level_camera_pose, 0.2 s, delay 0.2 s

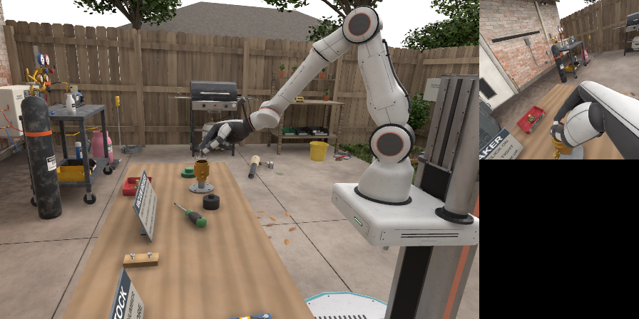R -131 295 1127, -67 64 -39, -50 1 87, 0, tips 21 51 176, 23 79 178, 9 64 89, -14 61 79, -31 60 72. Camera 460, 1 28 96, 100 -4 0
R467574532433564461450501587000t500500500i500500500m500500500r500500500l500500500

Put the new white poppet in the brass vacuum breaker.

R467574532433564462451501587000t502515495i503485494l501500500
